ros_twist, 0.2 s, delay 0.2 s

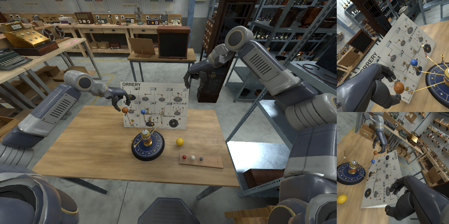R 583 -98 1173, 0 0 -100, 45 89 0, 38, tips 15 20 124, 24 73 125, 6 73 125, -10 40 66, -21 39 60. L 547 268 1062, 0 1 -100, -86 50 0, 41, tips 15 -19 124, 24 -74 125, 7 -75 125, -10 -42 64, -21 -39 59. Base. Camera 115 4 1482, 69 3 -73, 4 -100 0

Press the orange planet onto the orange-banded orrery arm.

right_twist: {linear: {x: 0.000, y: 0.000, z: 0.000}, angular: {x: 0.00, y: 0.00, z: 0.00}}
right_gripper: {position: 0.038}
right_thumb: {thumb_x: 0.000, thumb_y: 0.000, thumb_z: 0.000}
right_index: {index_x: 0.000, index_y: 0.000, index_z: 0.000}
right_middle: {middle_x: 0.000, middle_y: 0.000, middle_z: 0.000}
right_ring: {ring_x: 0.000, ring_y: 0.000, ring_z: 0.000}
right_little: {little_x: 0.000, little_y: 0.000, little_z: 0.000}
left_twist: {linear: {x: 0.000, y: 0.000, z: 0.000}, angular: {x: 0.00, y: 0.00, z: 0.00}}
left_gripper: {position: 0.025}
left_thumb: {thumb_x: 0.001, thumb_y: -0.017, thumb_z: 0.000}
left_index: {index_x: 0.000, index_y: 0.017, index_z: 0.000}
left_middle: {middle_x: 0.000, middle_y: 0.021, middle_z: 0.000}
left_ring: {ring_x: 0.000, ring_y: 0.000, ring_z: 0.000}
left_little: {little_x: 0.000, little_y: 0.000, little_z: 0.000}
cmd_vel: {linear: {x: 0.000, y: 0.000}, angular: {z: 0.00}}
